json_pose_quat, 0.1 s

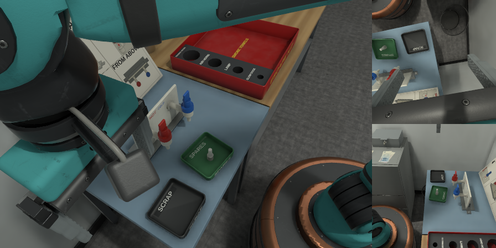R 460 376 312, 0 0 -100, 0 100 0, 110. Camera 307 434 577, 36 -51 -78, -87 -49 -8
{"arm": {"position": [0.460, 0.376, 0.312], "rotation": [0.000, 0.000, -1.000, 0.001], "gripper": 0.110}}

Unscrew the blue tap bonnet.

{"arm": {"position": [0.460, 0.375, 0.311], "gripper": 0.106}}
